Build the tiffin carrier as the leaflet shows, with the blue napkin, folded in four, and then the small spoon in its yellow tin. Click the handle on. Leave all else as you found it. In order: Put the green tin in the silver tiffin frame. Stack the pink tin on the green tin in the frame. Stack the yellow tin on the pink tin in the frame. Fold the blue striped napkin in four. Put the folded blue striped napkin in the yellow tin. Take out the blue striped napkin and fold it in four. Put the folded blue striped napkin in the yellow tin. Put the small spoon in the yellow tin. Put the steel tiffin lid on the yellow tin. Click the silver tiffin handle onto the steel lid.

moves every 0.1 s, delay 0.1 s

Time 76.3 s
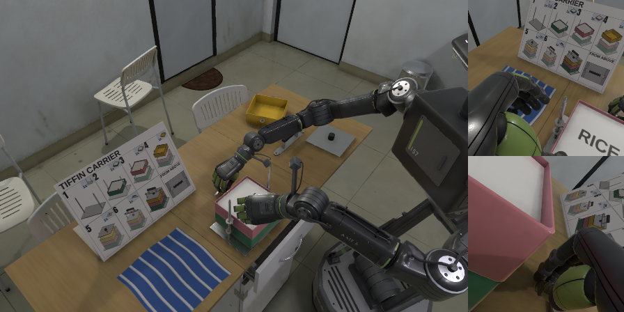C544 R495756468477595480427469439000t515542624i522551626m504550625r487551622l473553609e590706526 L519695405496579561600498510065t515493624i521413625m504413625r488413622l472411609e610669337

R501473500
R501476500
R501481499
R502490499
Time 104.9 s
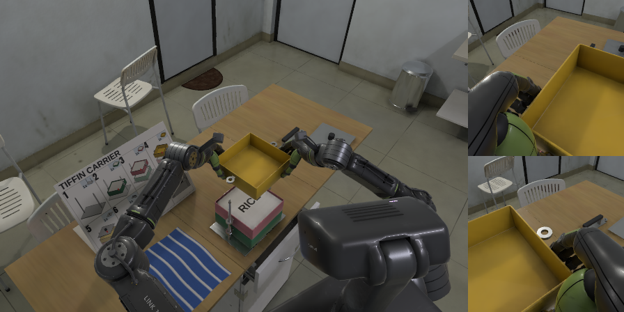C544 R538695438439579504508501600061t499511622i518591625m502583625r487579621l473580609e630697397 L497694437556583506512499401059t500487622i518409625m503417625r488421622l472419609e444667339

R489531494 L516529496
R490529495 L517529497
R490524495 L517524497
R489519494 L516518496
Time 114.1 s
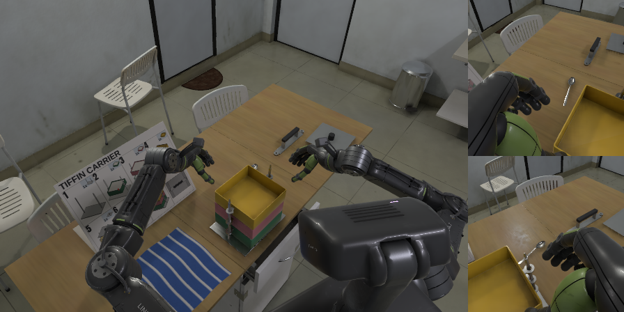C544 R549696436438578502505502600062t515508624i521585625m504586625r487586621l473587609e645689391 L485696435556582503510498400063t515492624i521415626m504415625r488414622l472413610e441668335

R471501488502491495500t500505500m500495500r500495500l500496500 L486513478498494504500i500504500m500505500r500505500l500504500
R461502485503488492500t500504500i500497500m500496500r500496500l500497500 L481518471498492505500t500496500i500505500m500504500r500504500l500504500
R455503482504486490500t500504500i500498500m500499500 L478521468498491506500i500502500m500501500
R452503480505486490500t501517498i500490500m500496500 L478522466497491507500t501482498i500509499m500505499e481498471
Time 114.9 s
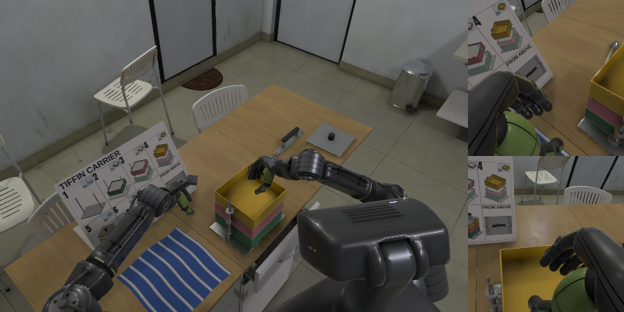C544 R514700422461592491467495594045t515517624i521577625m504578625r487579621l473581609e608695406 L468714410540591509535495406033t516474623i521428625m504424625r488421622l472419610e426669312

R453505480505486490500 L479523466496490507500
R453508481504486491500e453491505 L479523467496491507500m500499500
R456517482504487492500 L479523467496491507500
R463529485504488493500 L479522467497490507500
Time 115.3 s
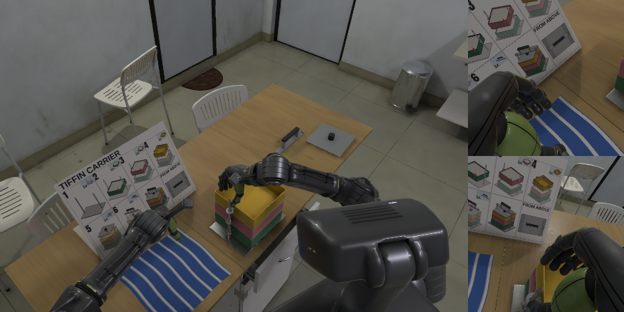C544 R495705414477597491447495585047t515516624i521578625m504578625r487579621l473581609e588692408 L458724396529595509549494413048t515485625i521422625m504422625r488421622l472419610e423671300

R469538487503490494500 L480523467497490508500
R473542488502491494500 L480523467496490508500
R474544489502492495500 L480523467496491507500
R476546490503492495500 L480522468497491507500e498501480
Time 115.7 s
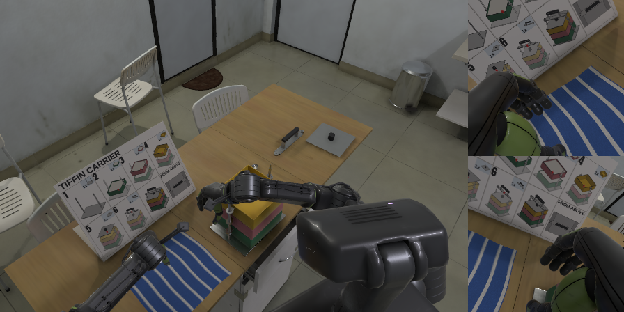C544 R482722408487599492435498576047t515516624i521578625m504578625r487579621l473581609e577697404 L448735382517598508562496421048t515485625i521422625m504422625r488421622l472419610e421674290

R478546490503493496500 L481522469497491507500e499502482
R481545491502494497500 L482520471497491506500
R485539493501495498500 L485518474497493505500
R490530495501496498500 L488513481498495504500
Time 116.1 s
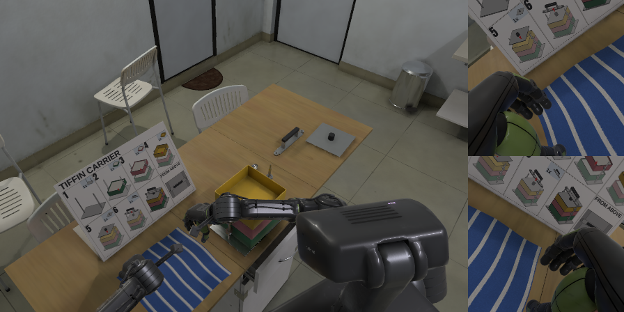C544 R473741405494600494428500569047t515516624i521578625m504578625r487579621l473581609e570703398 L439744370508600506571499430048t515485625i521422625m504422625r488421622l472419610e421675282

R495518497 L493507489498497503500
R499507499 L498502495499498502500
hold
hold
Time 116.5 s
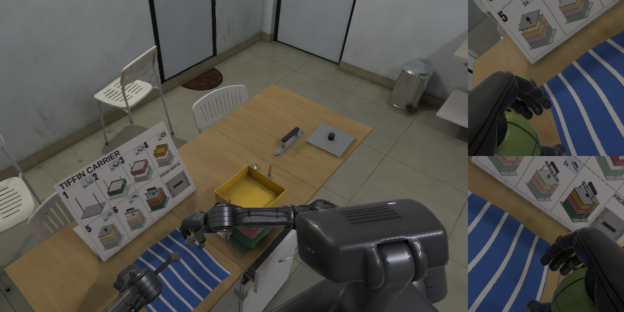C544 R471746404495600495426500568047t515516624i521578625m504578625r487579621l473581609e569705397 L437746367505600505574500432048t515485625i521422625m504422625r488421622l472419610e421676281

R502499500500500500500
hold
hold
L502498501
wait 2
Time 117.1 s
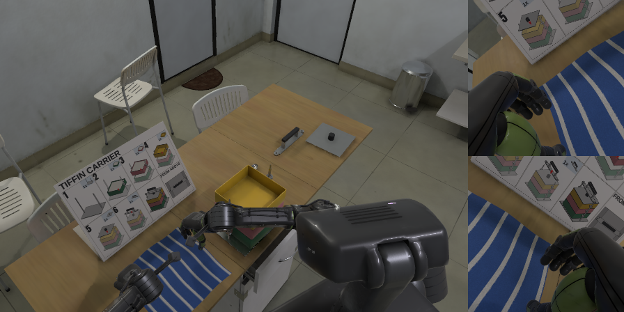C544 R471746404495600495426500568047t515516624i521578625m504578625r487579621l473581609e569705397 L437746367505600505574500432048t515485625i521422625m504422625r488421622l472419610e421676281

hold
R501507499 L502508500
R501517499 L502517500
R501526499e500507495 L502525499
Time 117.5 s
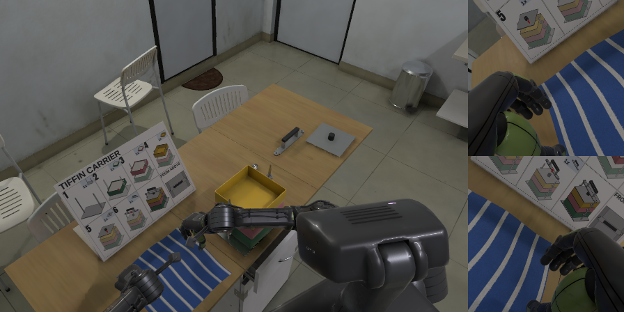C544 R471750404495600495426500568047t515516624i521578625m504578625r487579621l473581609e569706396 L437750367505600505574500432048t515485625i521422625m504422625r488421622l472419610e421678282

R501528499 L502527499
R502524499 L502524499
R502518499 L502518499
R502509499 L502509500
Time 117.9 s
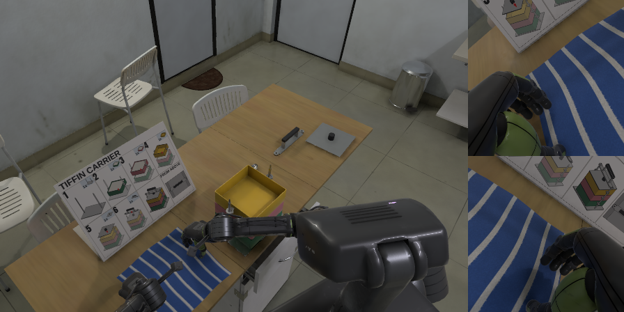C544 R472760404495600494426500568047t515516624i521578625m504578625r487579621l473581609e569709394 L438760367505600505574500432048t515485625i521422625m504422625r488421622l472419610e422682284

L501502500
R501499500
Lm500499501
hold
hold
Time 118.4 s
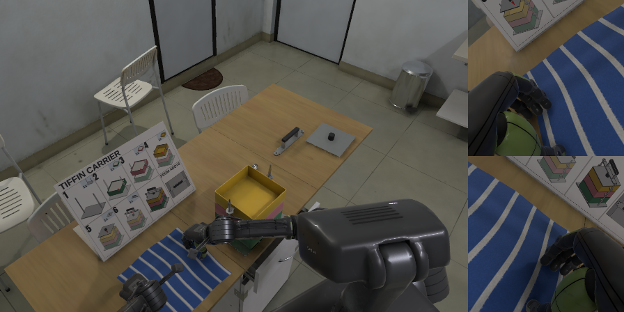C544 R472761404495600495426500568047t515516624i521578625m504578625r487579621l473581609e569710393 L438760367504600505574501432048t515485625i521422625m504423625r488421622l472419610e422683284

Lt500499499m500498501
R501498501
hold
R502499500 Lm500497501
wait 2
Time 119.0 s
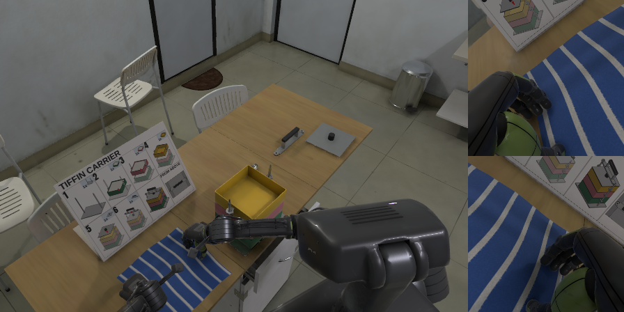C544 R472761404495600495426500568047t515516624i521578625m504578625r487579621l473581609e570710393 L438760367504600505574501432047t515484624i521422625m504423625r488421622l472419610e422683284

R501500500 Lt500501501m499497502
R501501500
R500502500 Lm499496502
R500502499 Lm500496502
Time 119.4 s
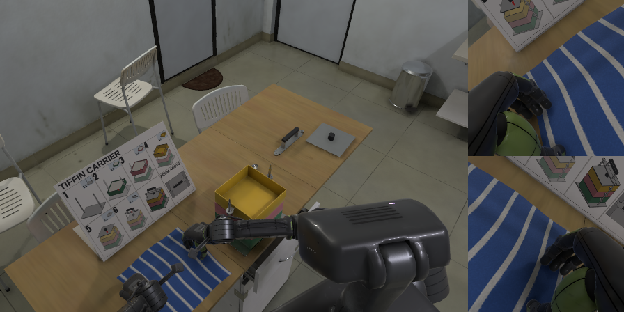C544 R472761404495600495426500568047t515516624i521578625m504578625r487579621l473581609e570710393 L438760367504600506574501432048t515485625i521422625m504422625r488421622l472419610e423683284

R501503499
Rm500501501
Rt500505500i500496500m500496501r500495500l500496500 L501501499t500495499i500505500m500505500r500505500l500503500
R501502499 Lt500495500
Rr500495500l500496500 Lt500495500m500505500r500505500l500503500
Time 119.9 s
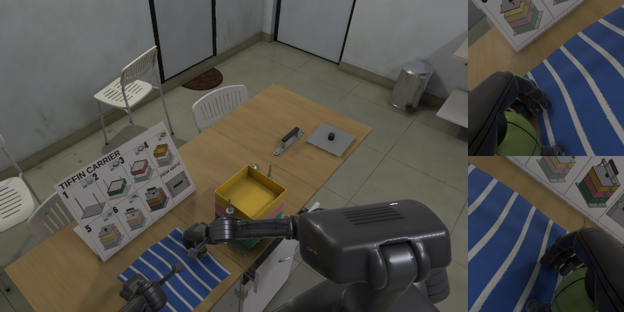C544 R471761404495600495426500568042t515518624i521575625m504575625r487576621l473578609e569710393 L438760367504600506574501432042t515482624i521425625m504425625r488424622l472421610e422683284

Rt500504500i500496500m500496500r500495500l500496500 Lt500496500i500504500m500505500r500505500l500504500
Rt500504500m500496500r500495500l500496500 Lt500496500i500504500m500505500r500505500
Ri500496500m500496500r500495500l500496500 Lt500496500i500504500m500505500r500505500l500504500
Rt500504500i500497500m500496500r500495500l500496500 Lt500496500i500504500m500504500r500505500l500504500
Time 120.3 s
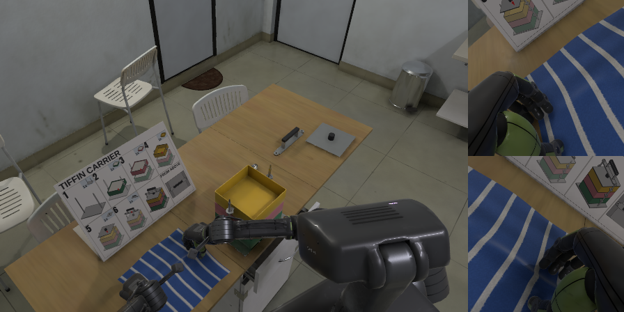C544 R472761404495600495426500568035t514521624i521571625m504571625r487570621l473574609e569710393 L438760367504600505574501432033t515478624i521430625m504431625r488430622l472425610e422683284

Rt501504500i500497500m500496500r500495500l499496500 L501501499t500495500i500504500m500504501r500506500l500504500
Rt501505500i500497501m500496501r500495500l499496500 Lt500495500i500504500m500504501r500506500l500505500
Rt501500500i500497501m500496501r500495500l500495500 L501501499t500495500i500504500m500504501r500506500l500505500
Rt500499500i500496500m500496500r500495500l500495500 Lt500495500i500504500m500504500r500506500l500506500
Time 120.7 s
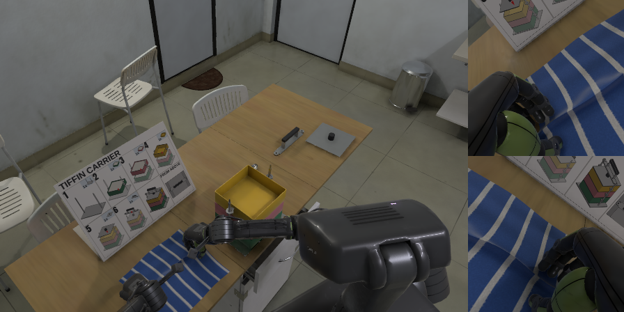C544 R472761404495600495426500568028t515524624i521567626m504566625r487564621l472569609e569710393 L438760367504600505574500432023t515473625i521435625m504436625r488437622l472431610e422683284

Ri500494500m500496501r500495500l500494500 Lt500495500i500504500m500504500r500506500l500506500
Ri500494500m500496501r500495500l500494500 Lt500495499i500504500m500504500r500506500l501506500
Ri500494500m500496501r500495500l500494500 Lt500494499i500504500m500504500r500506500l501506500
Ri500494499m500496500r500495500l500494500 Lt500495500i500504500m500504501r500506500l500506500
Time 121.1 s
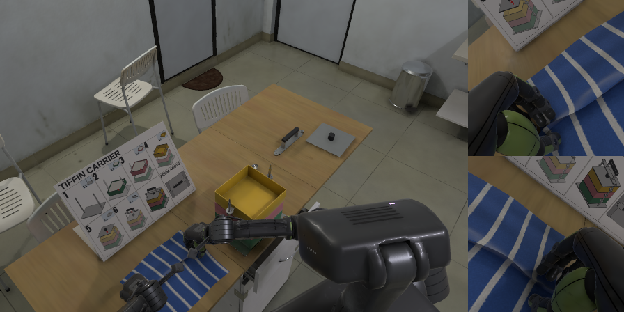C544 R471761404495600495426500568023t515523624i521561626m504560625r487558622l472562609e569710393 L438760367504600505574500432012t515468624i521439625m504442624r488444622l473438610e422683284

Ri500494499m500496500r500495500l500494500 Li500505500m500503501r500506500l500506500
Ri500495500m500496500r500495500l500494500 Lt500496500i500505500m500503501r500506500l500506500
Ri500496500m500496500r500495500l500494500 Lt500494500i500505500m500504500r500505499l500506500
Ri500496500m500496500r500495500l500494500 Lt500494500i500505500m500505500l500506499
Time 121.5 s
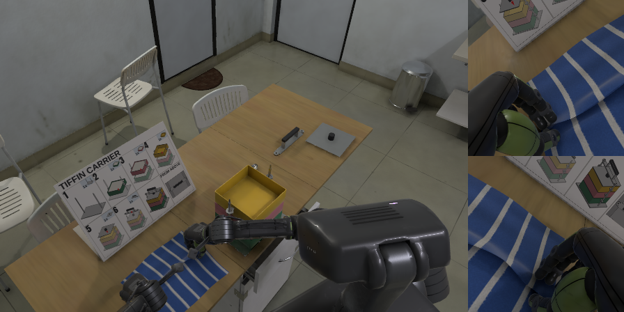C544 R472761404495600495426500568016t515523624i521554625m504555625r487552622l472554610e569710393 L438760367504600505574500432004t516464625i521445625m504445625r488452622l472446610e422683284

R502503499i500495500m500496501r500495500l500495500 Lt499494500i500505500m500505500l500505499
Ri500496500m500497501 Lt499493499i500506499m500505500
Ri500495499m500497501 Lt499491499i500507498m500505500
Rm500496501 Lt499492497i500505498m500501499
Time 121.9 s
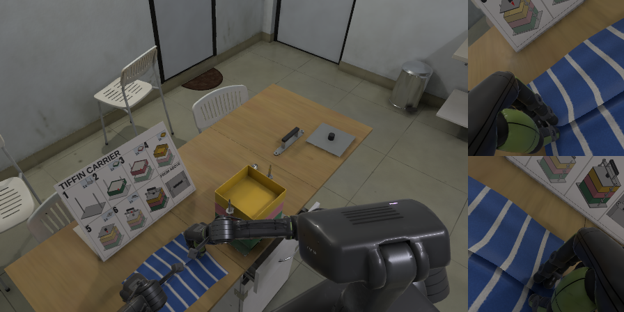C544 R471761404495600495426500568012t515523624i521549625m504550625r487547622l472549610e569710393 L438760367504600505573501432000t516463626i521447626m504449626r488453621l472451609e422683284

Rt500506500i500499500m500501501 Lt500486495i499508497m500503498
Rt501512499i500496499m499500500 L501501498t501480493i499511496m501504497
R503502499t501518497i499493497m500499499 L501501498m501505498
R502502500t501519496i499492497m500497499 Lt501480493
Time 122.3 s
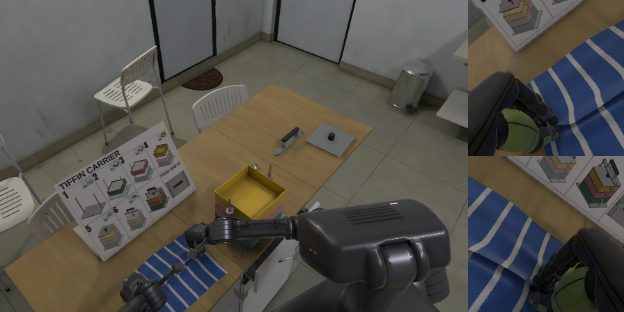C544 R472761404495600495426500568001t515531624i521544624m504548624r487547622l472549610e569710393 L438760367504600505574500432000t516461626i522447626m504449625r488453621l472451609e422683284

Rm500496499
R502502500t501513496m500497499
Rt502514496m500497499
Rm501497499
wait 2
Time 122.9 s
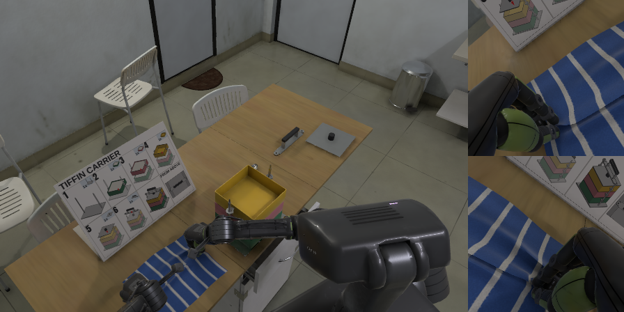C544 R472761404495600495426500568000t515532624i521544623m504546624r487547622l472549610e569710393 L438760367505600505574500432000t516461626i522447626m504449625r488453621l472451609e422683284

hold
R501495500 L500494499
R501488500 L500487500
R498480502t501514496 L498480502
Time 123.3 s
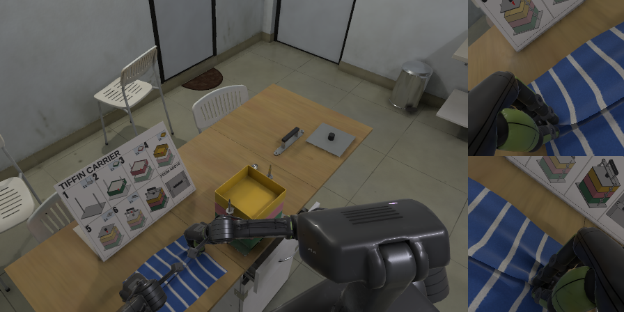C544 R471759404495600494426500568000t515536623i521543623m505544624r487547622l472549610e569709394 L437758367505600505574500432000t515460625i522447626m504449625r488453621l472451609e422682283

R496476505 L495477504
R491470509 L491472508
R488468511 L488468512500501500500
R492477508 L491478509
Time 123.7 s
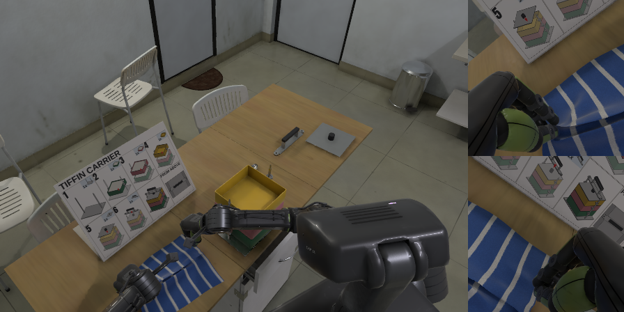C544 R468748408495600495426500568000t514536623i521544623m505544624r487547622l472549610e565704396 L434747371505600505573500432000t515460625i522447626m504449625r488453621l472451609e421677283

R498491503i499499499m500502499r500504500l500504500
hold
Rt502509497i500500499m500502500
R499490502t502499500i501504501m499503501 L498491503
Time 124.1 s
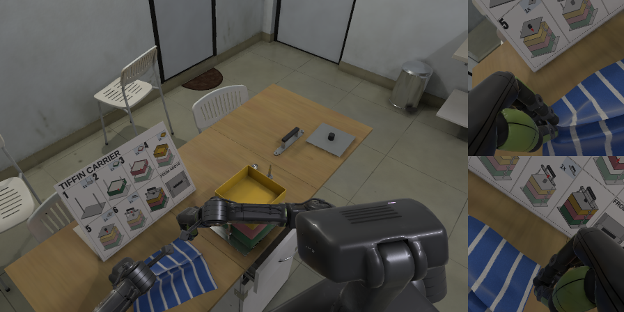C544 R467746409495600495426500568000t513537623i520545624m505547623r487550622l472553610e565703396 L433745371505600505573500432000t515460625i522447626m504449625r488453621l472451609e421676283

R492476508i501504501 L492476508
R487465512t501499500 L487466512
R487464513t501501500m500501501 L486465513
R489469511 L488470512
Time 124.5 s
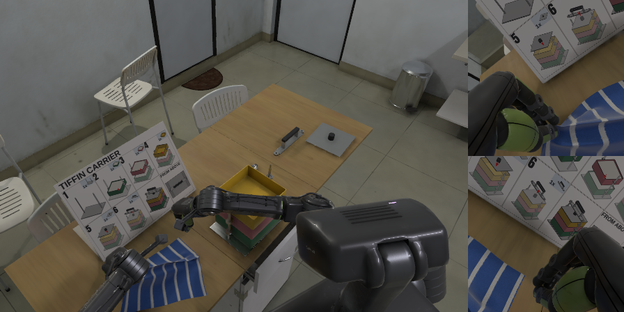C544 R462734413495600495426500568000t514534623i521545624m504549624r487551622l472553610e559696397 L427734376505600505573500432000t515460625i522447626m504449625r488453621l472451609e421673284

R492476509 L491476509
R495485505 L495485505
R499492502 L499493502
Rt502502500i500503501
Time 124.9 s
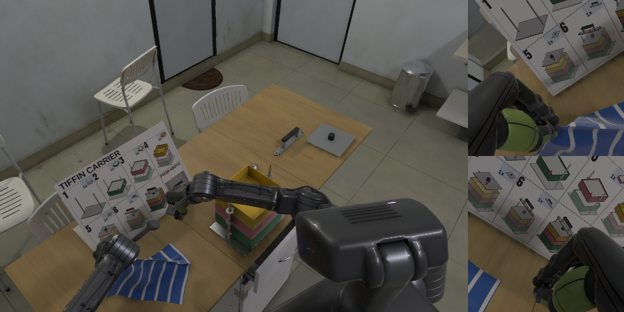C544 R459727416495600495426500568000t514535624i521545624m504549625r487551622l472553610e556691397 L425727379505600505573500432000t515460625i522447626m504449625r488453621l472451609e420671285

hold
hold
hold
hold
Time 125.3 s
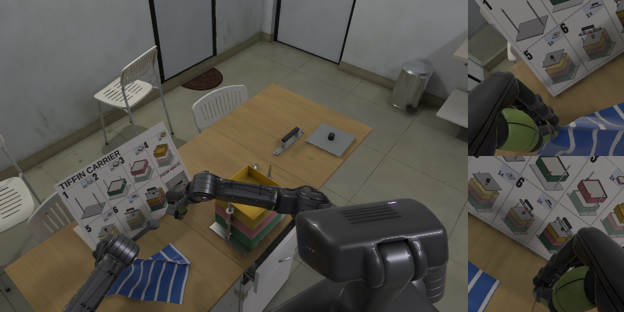C544 R459727416495600495426500568000t514535624i520546624m504549625r487551622l472553610e556691397 L424727379505600505573500432000t515460625i522447626m504449625r488453621l472451609e420671285

R502500499
hold
hold
hold
R505508498500502500500r500501500
